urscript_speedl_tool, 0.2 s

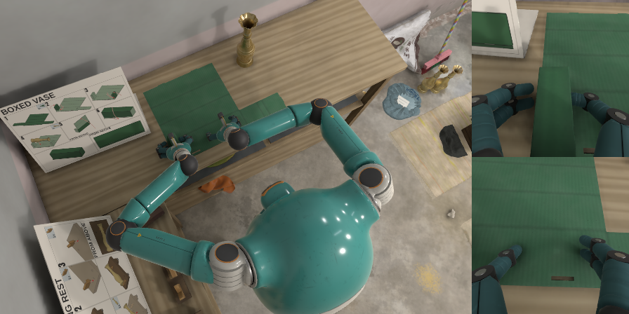R -27 1304 540, -27 81 52, 85 -6 53, 91, tips 0 -54 145, 12 53 147, -12 55 146. L -212 1301 477, -34 71 61, 89 4 46, 45, tips 0 32 129, 12 -30 131, -12 -30 131. Base. Camera 1325, 2 95 30, 100 -3 0

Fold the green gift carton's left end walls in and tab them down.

speedl(in_tool([0.000, 0.000, 0.000, 0.00, 0.00, 0.00]), a=5) # right
rq_move(72) # right
set_thumb([0.000, 0.000, 0.000]) # right
set_index([0.000, 0.000, 0.000]) # right
set_middle([0.000, 0.000, 0.000]) # right
speedl(in_tool([0.000, 0.000, 0.000, 0.00, 0.00, 0.00]), a=5) # left
rq_move(166) # left
set_thumb([0.000, 0.000, 0.000]) # left
set_index([0.000, 0.000, 0.000]) # left
set_middle([0.000, 0.000, 0.000]) # left
set_base([0.000, 0.000, 0.00])
